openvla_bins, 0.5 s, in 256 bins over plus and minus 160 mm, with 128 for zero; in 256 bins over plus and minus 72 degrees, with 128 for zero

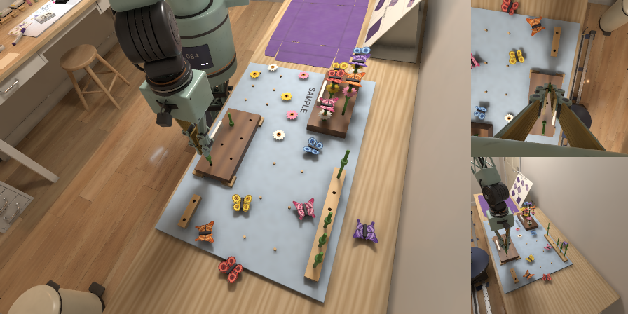R -89 -27 719, 16 53 83, -90 -26 34, 7. Base. Camera 1531, -15 -53 -83

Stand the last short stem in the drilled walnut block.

128 129 130 128 128 128 10 128 128 128
